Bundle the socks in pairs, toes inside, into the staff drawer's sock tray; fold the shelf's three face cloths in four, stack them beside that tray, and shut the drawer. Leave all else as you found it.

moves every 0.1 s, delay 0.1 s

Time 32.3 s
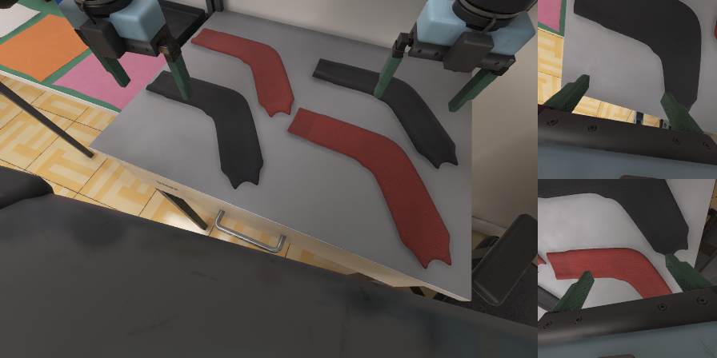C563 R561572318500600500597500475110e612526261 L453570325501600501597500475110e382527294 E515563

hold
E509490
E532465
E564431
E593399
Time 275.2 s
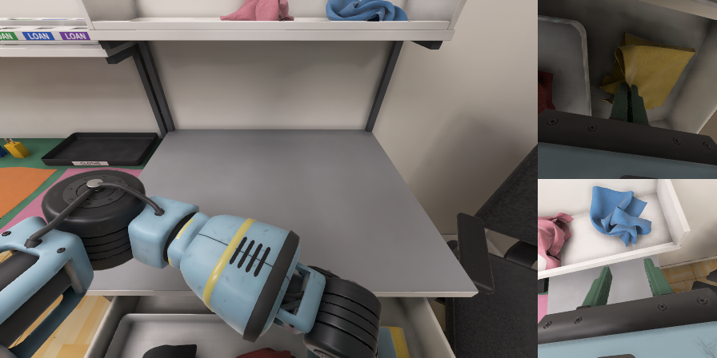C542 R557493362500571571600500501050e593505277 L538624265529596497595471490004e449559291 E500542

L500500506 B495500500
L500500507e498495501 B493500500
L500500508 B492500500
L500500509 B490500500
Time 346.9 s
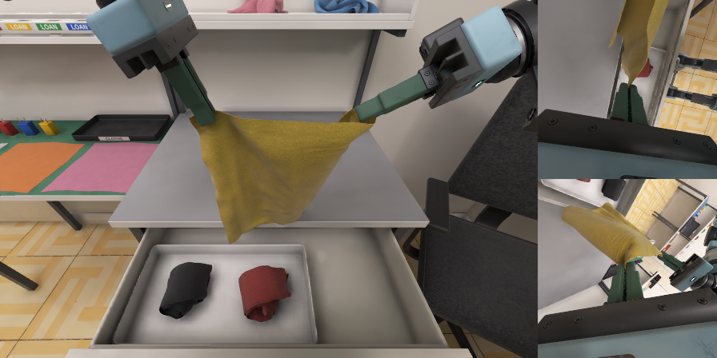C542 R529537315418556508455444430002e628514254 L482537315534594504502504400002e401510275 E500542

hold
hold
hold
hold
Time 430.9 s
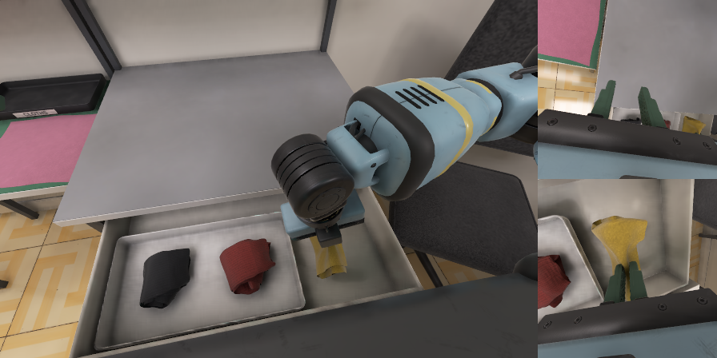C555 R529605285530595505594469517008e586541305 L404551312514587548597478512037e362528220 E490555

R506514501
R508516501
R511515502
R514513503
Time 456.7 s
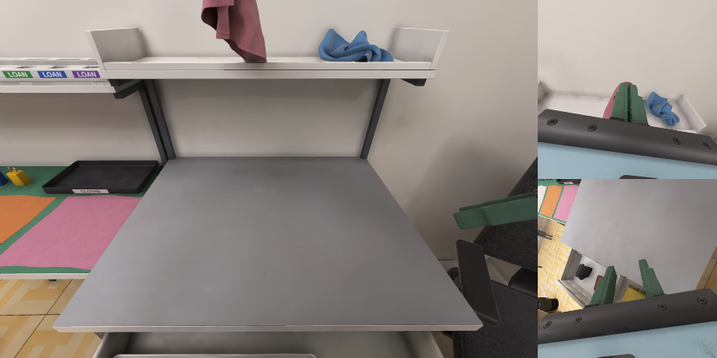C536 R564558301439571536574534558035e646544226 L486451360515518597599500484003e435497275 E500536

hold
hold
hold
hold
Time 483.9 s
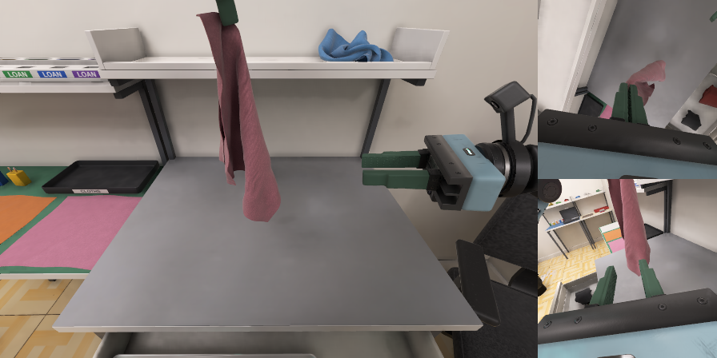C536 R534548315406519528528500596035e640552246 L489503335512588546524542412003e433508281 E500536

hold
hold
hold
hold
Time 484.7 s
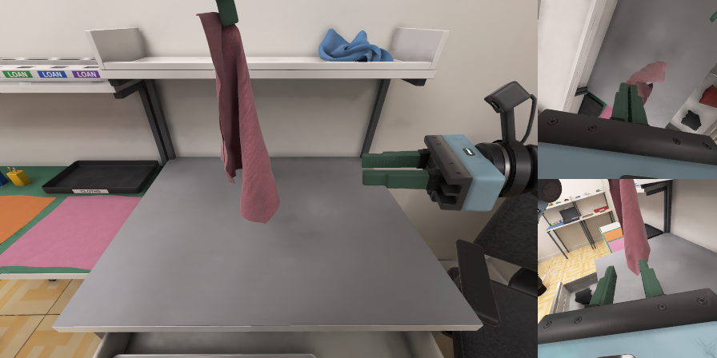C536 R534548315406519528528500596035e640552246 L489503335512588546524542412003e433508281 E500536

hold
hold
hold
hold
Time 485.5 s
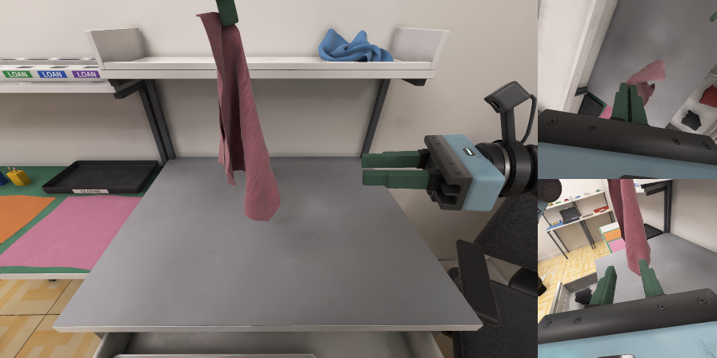C536 R534548315406519528528500596035e640552246 L489503335512588546524542412003e433508281 E500536

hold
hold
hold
R494502500500502500500
R487505501500505500500
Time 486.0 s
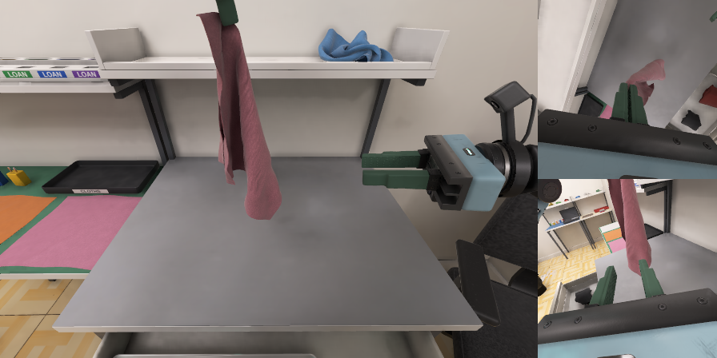C536 R534548315406519528529500596035e640552246 L489503335512588546524542412003e433508281 E500536

R481507501499508499500
R478508501499510499500
R481506500500509499500
R487504500500506500500e496477506
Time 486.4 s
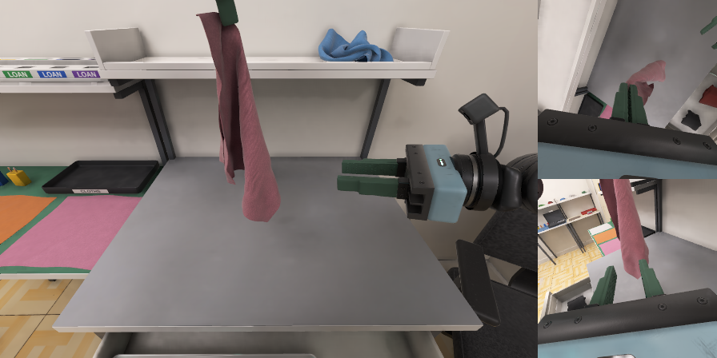C536 R526551316410520539540500592035e638548249 L489503335512588546524542412003e434508281 E500536

R491504500499505499500e495480505
R491504501499504499500
R490503500499504499500
R491504500500504499500
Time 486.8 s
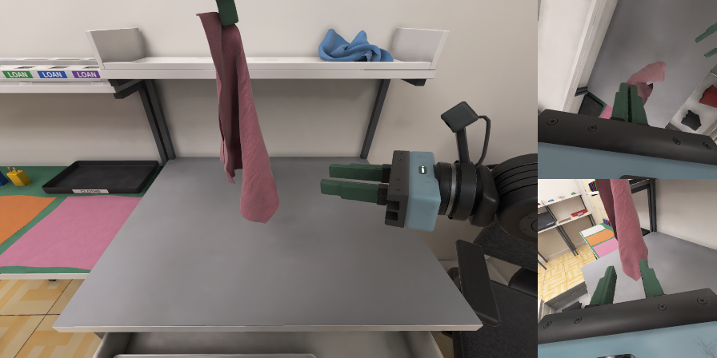C536 R521553316413522545546500589035e636540252 L489503335512588546524542412003e434507282 E500536

R490504501500505500500
R484506502499508499500
R478508503499511499497
R475508503500514499500e474525532
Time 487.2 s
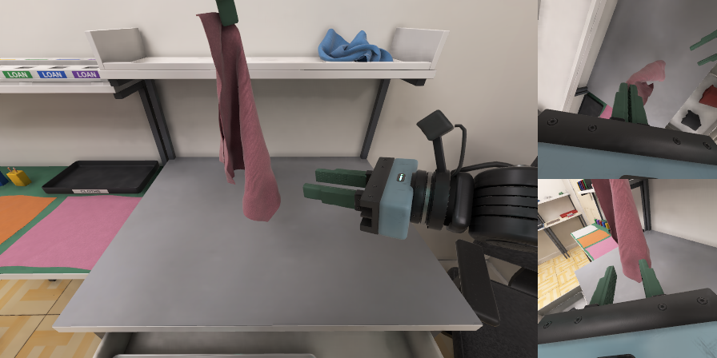C536 R515555316418524552554500584035e633546257 L489503335512588546524542412003e433508282 E500536

R474508504500516500500e468522535
R473507505501517501500
R473508505501517501500
R474508505501517500500
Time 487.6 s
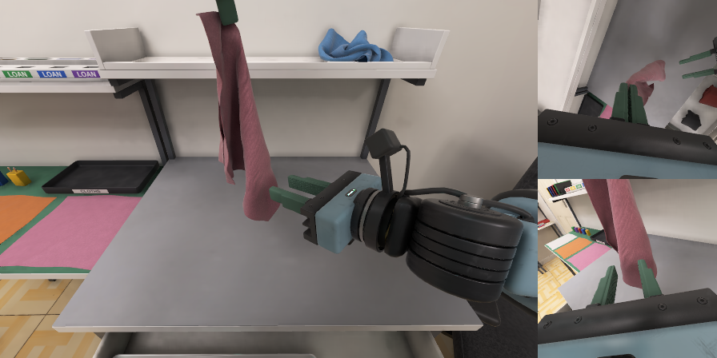C536 R504558317432523570572500570032e620556272 L489503335512588546524542412003e434507281 E500536

R475507506501518500496
R477507506501517501500e447510526
R479507506501515501500
R484505505501513500500
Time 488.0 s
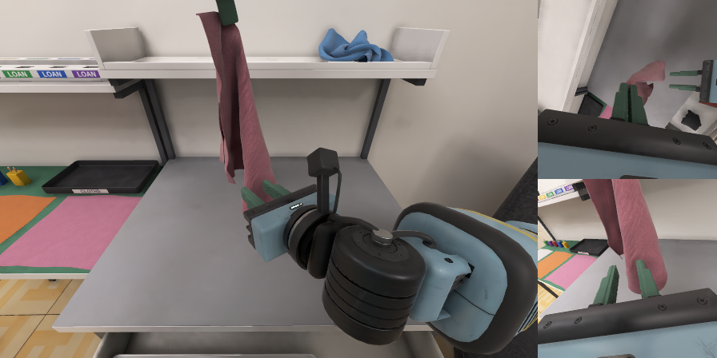C536 R493561320451521585587501550028e598563285 L489503335512588546524542412003e434507281 E500536

R488504504500510500500
R493502502500506500500
hold
hold
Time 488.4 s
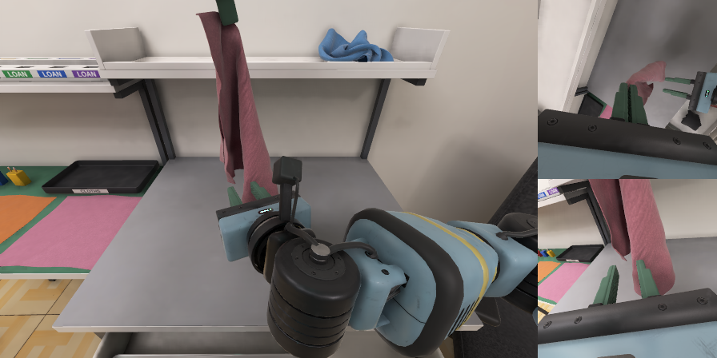C536 R489563321462521590592500539028e584565289 L489503335512588546524542412003e434507281 E500536

R497500503
R493500506500500500496
R491500509
R490500512e493496502
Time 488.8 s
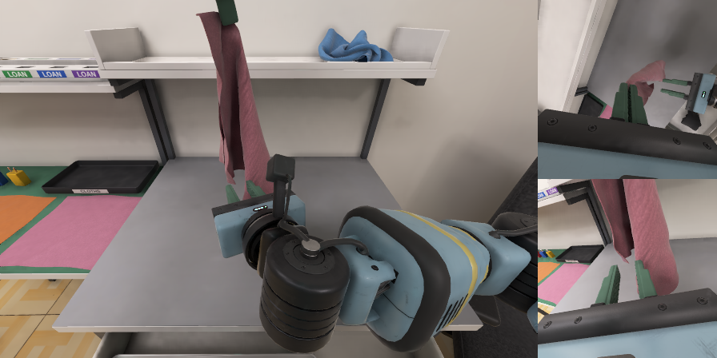C536 R487563323462521590592500538024e583565289 L489503335512588546524542412003e434507281 E500536

R490501515
R491502517
R492504517
R494503517
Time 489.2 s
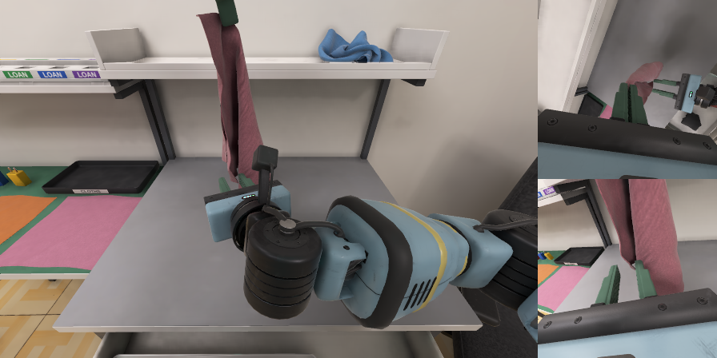C536 R483564330462521590592500538024e580565290 L489503335512588546524542412003e433508282 E500536

R496503514
R498503510
R500502505
hold
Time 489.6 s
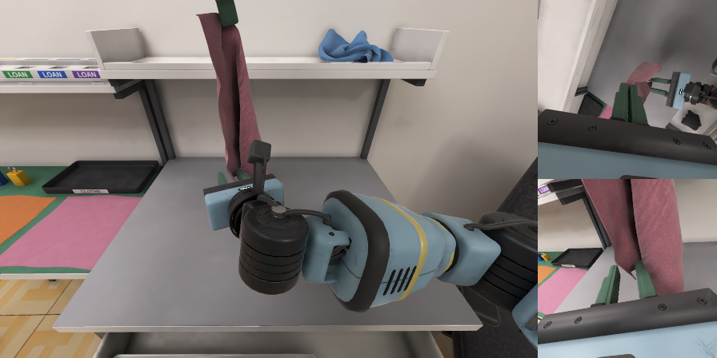C536 R481565335462521590592500538024e578565290 L489503335512588546524542412003e433508282 E500536

hold
hold
hold
hold
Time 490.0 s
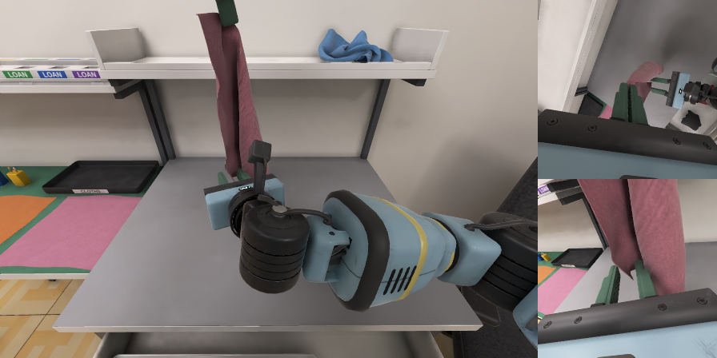C536 R481565335462521590592500539024e578566290 L489503335512588546524542412003e433508282 E500536

hold
hold
hold
hold
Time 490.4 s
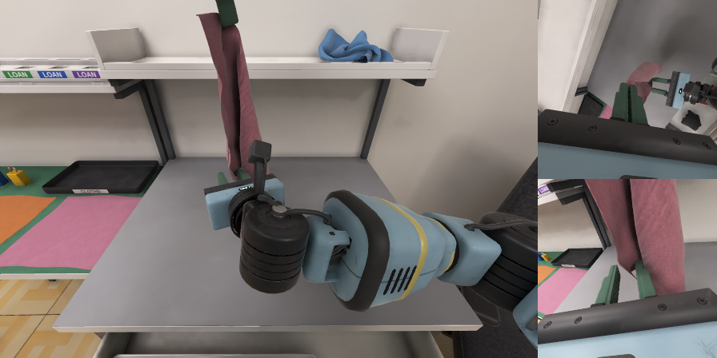C536 R481565335462521590592500539024e578566290 L489503335512588546524542412003e433508282 E500536

hold
hold
hold
hold
hold
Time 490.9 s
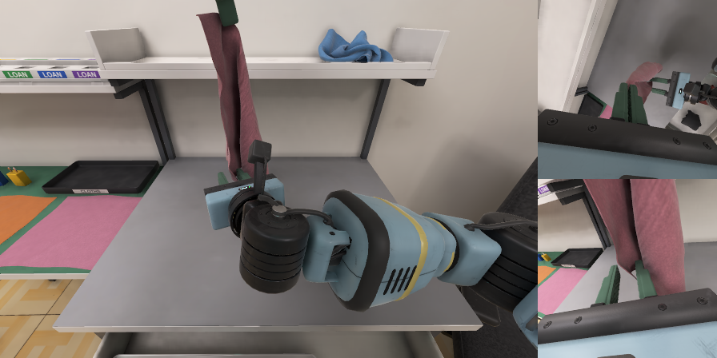C536 R481565335462521590592500539024e578566290 L489503335512588546524542412003e433508282 E500536

hold
hold
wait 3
R500500501500500500488
R500500502500500500475e501496501
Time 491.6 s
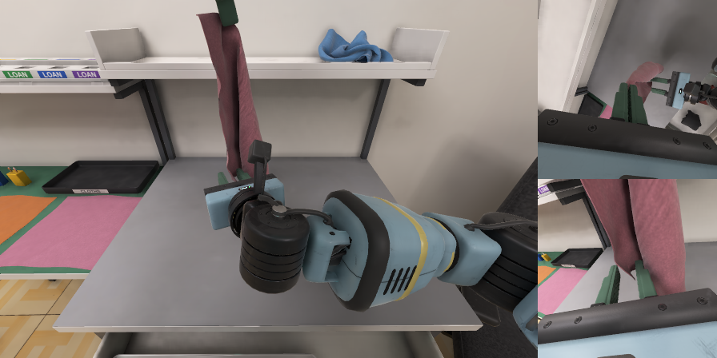C536 R481565335462521590592500539024e578566290 L489503335512588546524542412003e433508282 E500536

R501500503
hold
R501500501
hold
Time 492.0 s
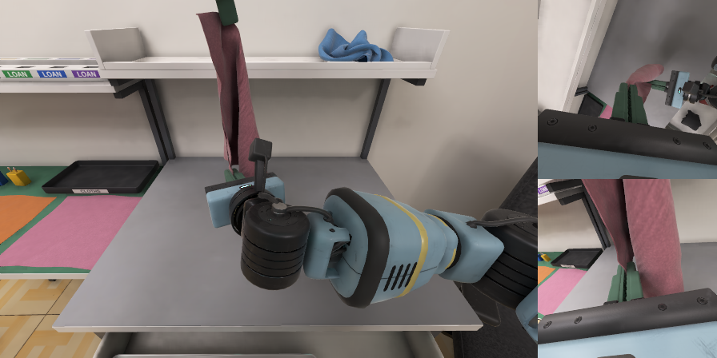C536 R481565336462521590592500539002e579564290 L489503335512588546524542412003e433507281 E500536

hold
hold
hold
hold
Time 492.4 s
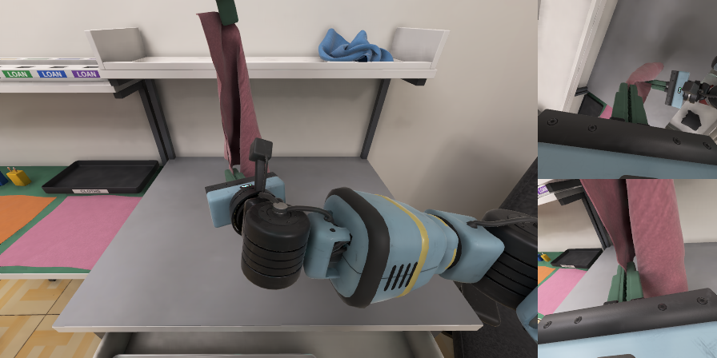C536 R481565336462521590592500539002e579564290 L489503335512588546524542412003e434507281 E500536

hold
hold
hold
R501500499500498499500 L499500500499497498500
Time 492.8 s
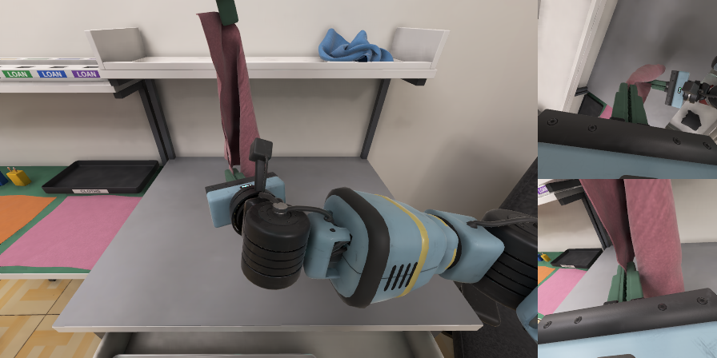C536 R481565336462521590592500539002e579564290 L489503335512588546524542412003e434507281 E500536

R502500498499497499500 L498500500497495497500
R503500497499495499500 L498501501496493496500e499497498
R503501496499494499500 L498501501496491494500e496495497
R505501495498493499500 L496501500495489492500
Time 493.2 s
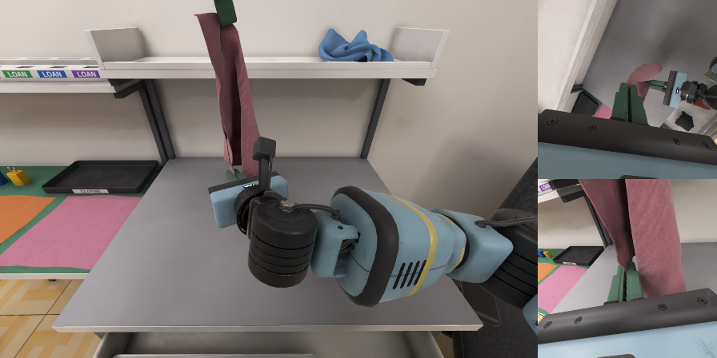C536 R482565335459522588591500542002e582564290 L488503335512589543531538413003e434507281 E500536

R505500495498492499500 L496502500495488492500
R506499495498491498500 L496502500495488492500
R507500495498491498500 L496502500494488492500
R506499495498492499500 L496502500494488492500
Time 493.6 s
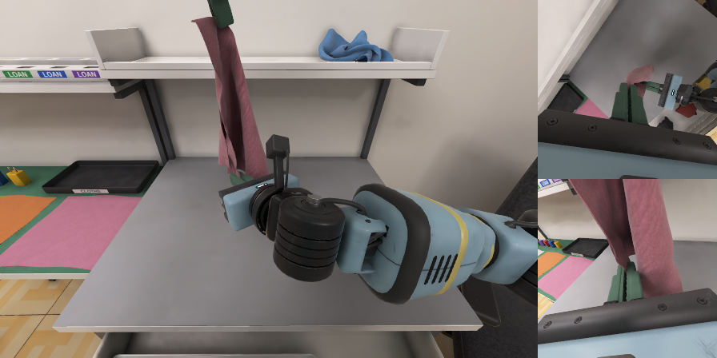C536 R484565333450526582585499552002e589563288 L487504335516591539550527417003e432507281 E500536

R506500495498492499500 L497503500494488492500
R507500496498492498500 L496503500495488492500
R507500496498491498500 L496503500495488492500e492502500
R507499496498491499500e518489493 L497502500494488492500e491499498
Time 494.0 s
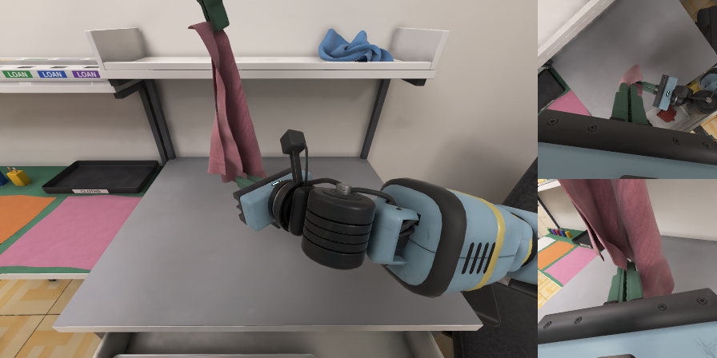C536 R487565331441529575578499562002e597560286 L485505335520592535566513426003e430509282 E500536

R507499496498492499500e517488493 L497502500494488492500
R507499497498492498500 L497502500495488491500e489502499
R507500498498492498500 L496503500494488491500
R508500498498492498500 L496502499494488492500
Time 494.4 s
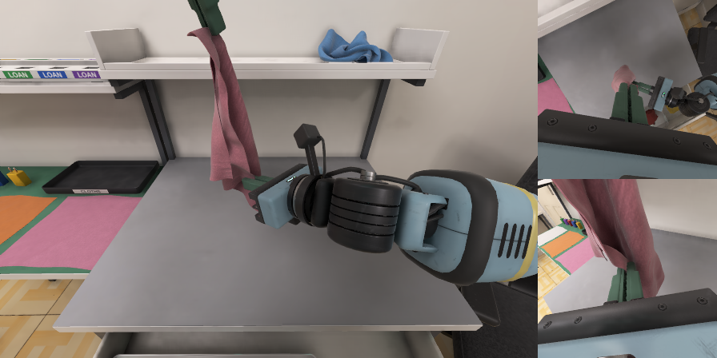C536 R490565329433532566570499572002e604556283 L484506335526591531579499439003e426509282 E500536

R508499498498492497500 L497503498494488493500
R509499499497492496500 L497503498493488494500
R509499499497493495500 L496503499492488494500
R510499499497494494500 L496504499492488494500
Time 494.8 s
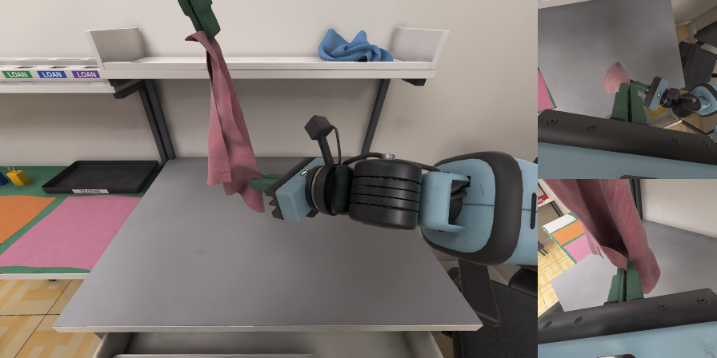C536 R494565329427538557561499579002e610550280 L482507335531591528588484455003e424511282 E500536

R511498499497494494500 L496504499492488493500
R511498499496493494500e507476493 L497504498492488493500
R511497500496493494500e506475493 L497503498492488494500
R511496500497494494500e504479494 L497504499492488494500e491502498
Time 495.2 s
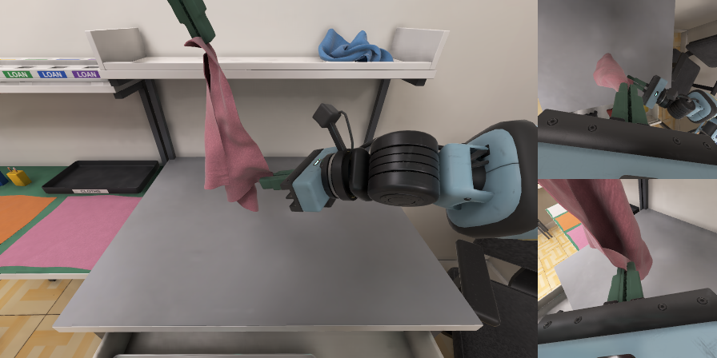C536 R499564328426546548553498585002e613541277 L481509334535591523592471474003e422513283 E500536

R511497499497494494500e504485494 L497505499492488494500e489499497
R511496499497494494500e503489495 L497504498492488494500e489501497
R512496499497494494500e503493496 L497504498492489494500
R512495499497493494500e503497497 L497504499492489494500
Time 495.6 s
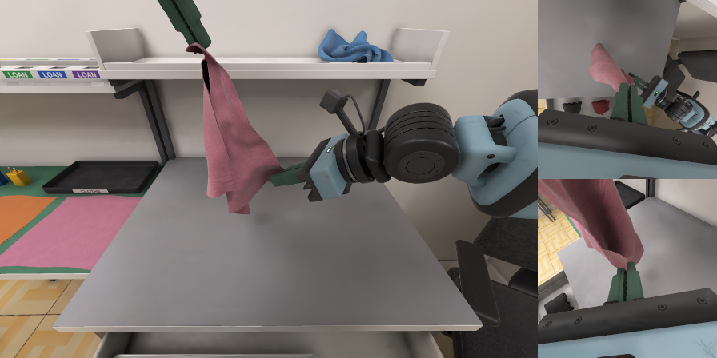C536 R503562328426555539545497589002e615534275 L479511333540590519592461495003e418514282 E500536

R512495500497493494500e502498498 L497505499492488494500
R511495500496493494500e501498499 L497506499492488493500
R510494499497493495500e499497500 L497505499492488493500
R510494499497494494500e499497500 L496505499492488494500
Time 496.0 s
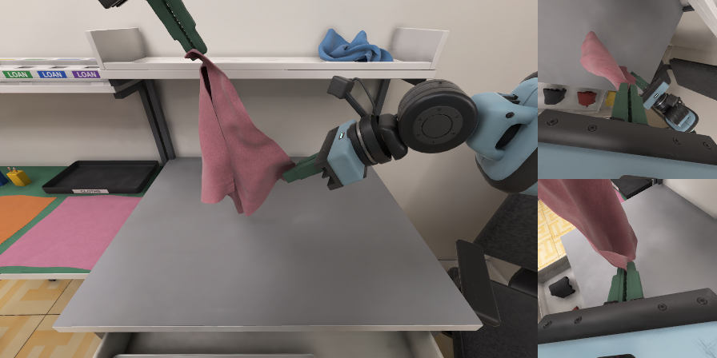C536 R509560328428563529536498593002e616532274 L478513333545588516587453516003e414517282 E500536

R511494499497494494500e498498501 L497506499492488494500
R511493499497494494500e497495501 L497506499492488494500
R511493500498495493500e495493502 L497506499492489494500
R510493500500496491500 L497507498491489494500
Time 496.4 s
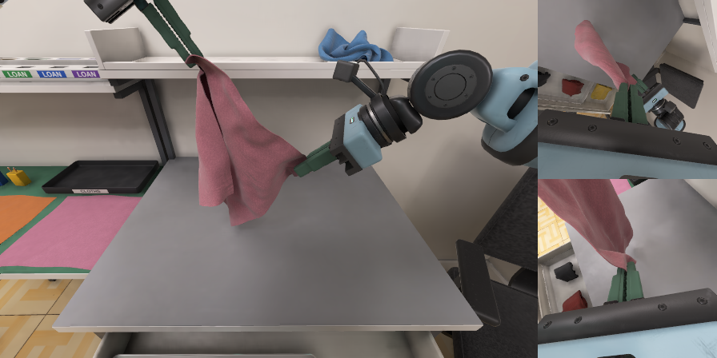C536 R513557328431570520527499596002e615531274 L477515333550585514577448537003e410520282 E500536

R510491501502496490500 L496507498490489495500
R511489501502497490500 L497507498490490495500
R511488501502497490500 L497508498490490495500
R511487501502497490500 L497509499490489494500
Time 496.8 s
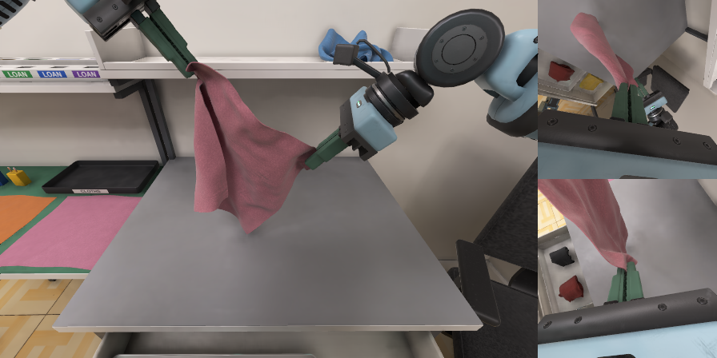C536 R518553328440578517521494598002e613526274 L475518332555583510566449555003e407524282 E500536

R510485502502497490500 L497509499490489494500
R510484502502497490500 L497509498490489495500
R510483501502497490500 L497510498490489495500
R510483501502497490500e491483498 L497511498490489495500
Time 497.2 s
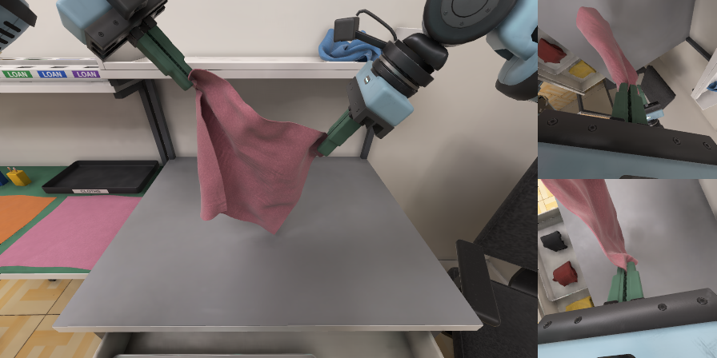C536 R523547329451586517515489598002e609520274 L474522331561579508551454572003e403529282 E500536

R510482501502497490500 L497511498490490494500
R510481502502497490500 L497511498491490494500
R510480502502497490500e488492503 L496511499490489495500
R509481502502497491500 L497510499491490495500
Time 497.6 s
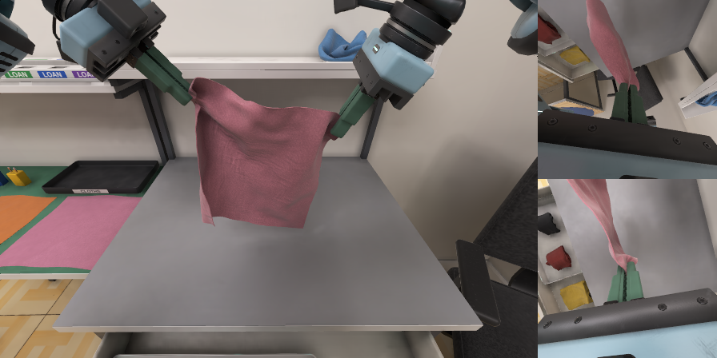C536 R527540330464591518509484598002e605514274 L473527330566575507535461585003e398534280 E500536

R508483502502497492500 L498510499492491496500
R506486501502498493500 L498508499493493496500
R504490500501499495500 L499506499495495497500
R502494500 L499503500
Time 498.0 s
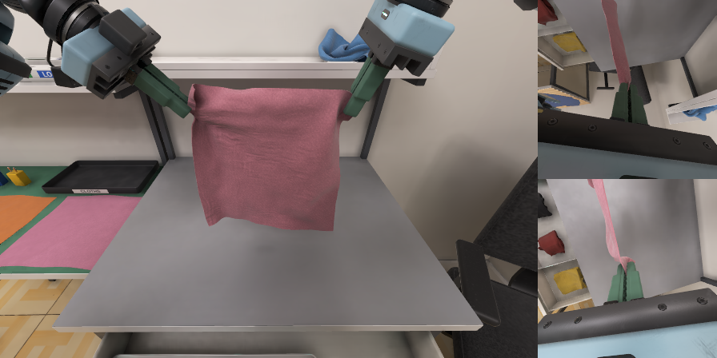C536 R530532330474595520503480598002e600510274 L472531330570571507521471593003e394539279 E500536

R501498500500499499500 L500501500499499500500
L500500500
hold
hold
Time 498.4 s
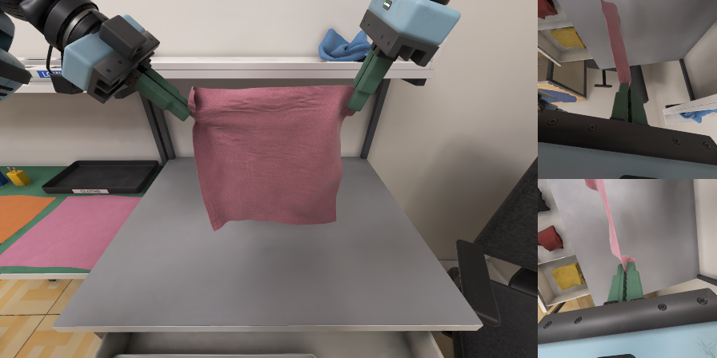C536 R531531330476595520501480598002e599509274 L472532330571570507518473595003e393539278 E500536

hold
hold
hold
hold
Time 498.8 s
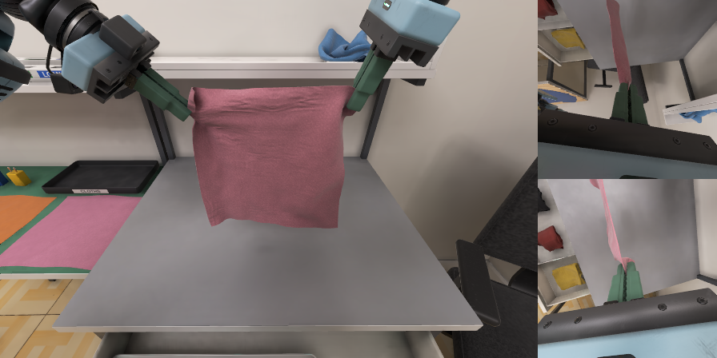C536 R531531330476595520501480598002e599509274 L472532330571570507518473594003e393539278 E500536

hold
hold
hold
hold
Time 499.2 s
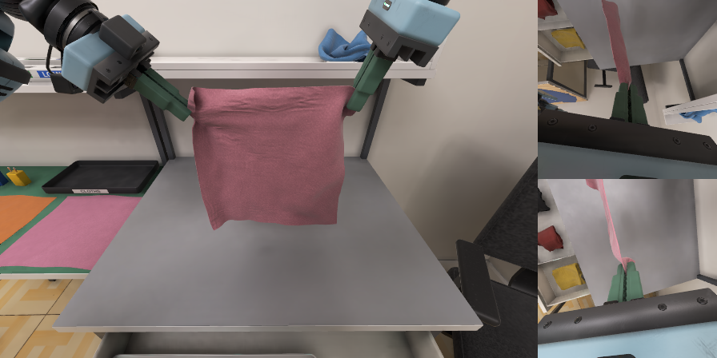C536 R531531330476595520501480598002e599509274 L472532330571570507518473594003e393539278 E500536

hold
hold
hold
hold
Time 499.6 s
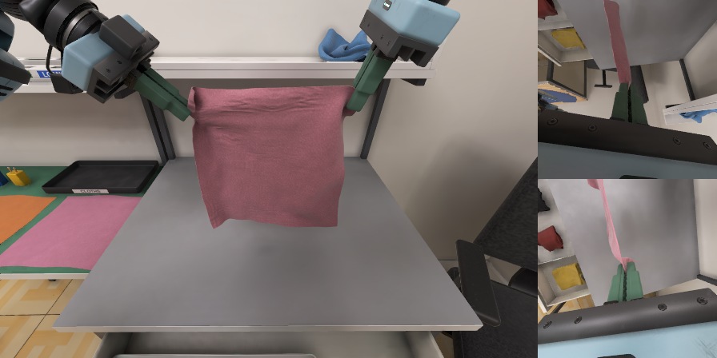C536 R531531330476595520501480598002e599509274 L472532330571570507518473594003e393539278 E500536

hold
hold
hold
hold
hold
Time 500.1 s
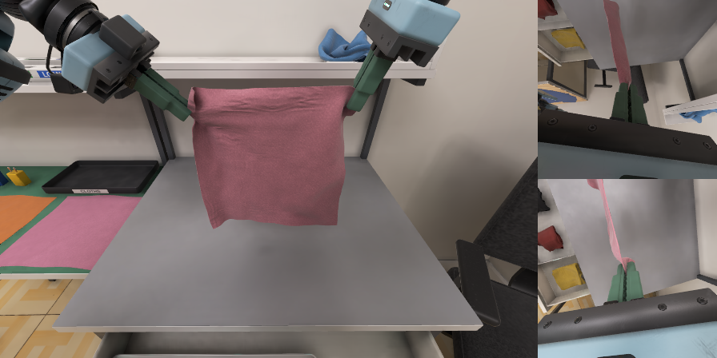C536 R531531330476595520501480598002e599509274 L472532330571570507518473594003e393539278 E500536

R502500494 L501501494501500500500
R503501488 L502501487
R505501481500500499500 L503501480502500500500
R506502477499500498500e512507497 L505503476502501500500
